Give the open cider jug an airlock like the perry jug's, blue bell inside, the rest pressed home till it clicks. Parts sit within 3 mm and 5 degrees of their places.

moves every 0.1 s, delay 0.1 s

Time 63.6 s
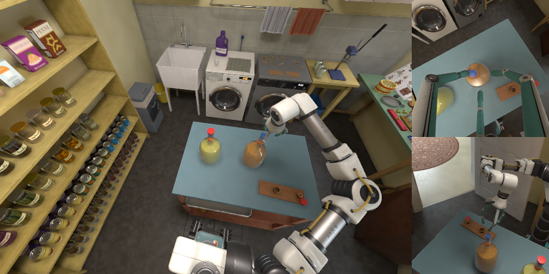C553 R589670379520593532536523410060t500463700i531518699m469518699e625629287

R537496452520510496500
R537498452519510496500
R538500452519511497500
R539505451517512497500
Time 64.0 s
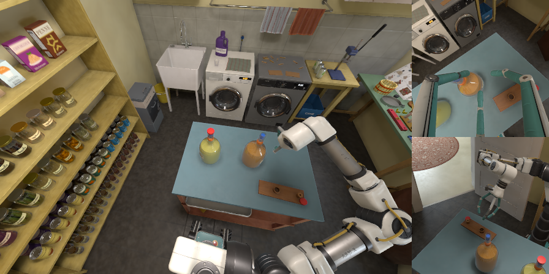C553 R603669365529582550527543414060t500463700i531518699m469518699e638633265

R539512451516512498500
R538521453512512499500
R537529456508512501500
R534536460504512502500
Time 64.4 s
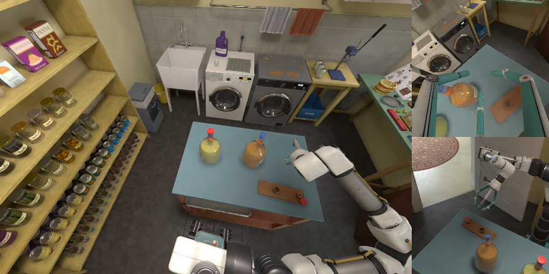C553 R617672350539570560517558421060t500463700i531518699m469518699e644642241

R531542464501511504500
R528547469497510505500
R525551472495509507500
R524553474493509507500
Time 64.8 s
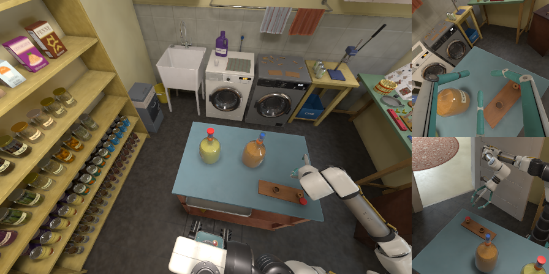C553 R629685337544570557504561421060t500463700i531518699m469518699e644648223

R523555475493509508500
R523554475493509508500
R523555475493508508500
R523554475492508507500
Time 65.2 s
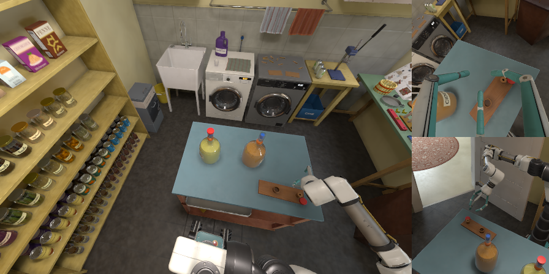C553 R637705328542578546491555417060t500463700i531518699m469518699e643651214

R523555475492508507500e496506483
R523554476492508507500e497505487
R523553476493508508500e497504489
R521547478494508507500
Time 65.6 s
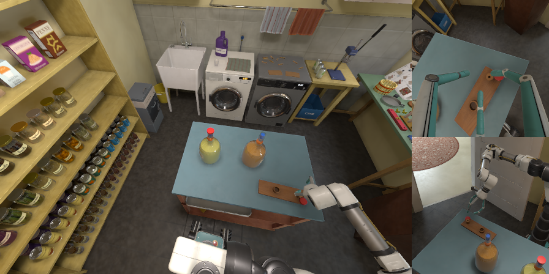C553 R645724319539585535478546414060t500463700i531518699m469518699e642652209

R517540481495507506500
R512529486496505504500
R508519491
R503509495498501501500
